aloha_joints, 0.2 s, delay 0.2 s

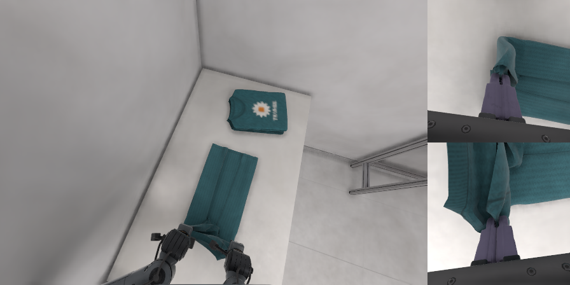R joints -44 6 -46 112 63 -60 88, 62 -75 141, 0 0 -100, 95 -31 0, 4. L joints -17 35 -67 124 44 -85 -80, 124 113 190, 0 0 -100, 95 -31 0, 3. Torso joints 697. Base. Head 0 69. Camera 216 0 1004, 36 0 -93, 0 -100 0
[-0.292, 0.605, -1.170, 2.172, 0.765, -1.489, -1.405, 0.03, -0.764, 0.096, -0.806, 1.953, 1.103, -1.041, 1.536, 0.05, 0.697, 0.000, 0.000, 0.000, 0.001, 1.200]

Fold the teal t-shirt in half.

[-0.241, 0.603, -1.183, 2.195, 0.751, -1.547, -1.383, 0.00, -0.729, 0.091, -0.820, 1.988, 1.218, -1.079, 1.427, 0.00, 0.697, 0.000, 0.000, 0.000, 0.000, 1.200]
